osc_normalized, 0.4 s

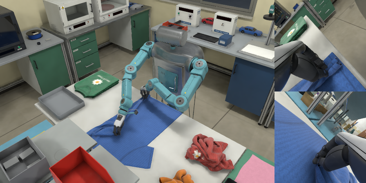R 726 33 30, 25 7 -97, 93 24 26, 0, tips 13 51 120, 21 42 122, 4 55 127. L 294 -109 27, -1 0 -100, 0 100 0, 0, tips 15 -36 125, 21 -50 125, 5 -51 125. Base. Camera 1381 909 1204, -56 -57 -60, -69 72 -4

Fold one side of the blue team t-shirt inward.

[0.005, 0.004, 0.000, 0.000, 0.000, 0.000, 0.00, -0.007, -0.223, 0.042, -0.002, 0.187, 0.016, 0.001, 0.149, 0.010, -0.002, 0.005, 0.000, 0.002, -0.012, 0.002, -0.04, -0.011, 0.256, 0.034, 0.005, -0.199, 0.012, -0.004, -0.149, 0.011, 0.000, 0.000, 0.000]
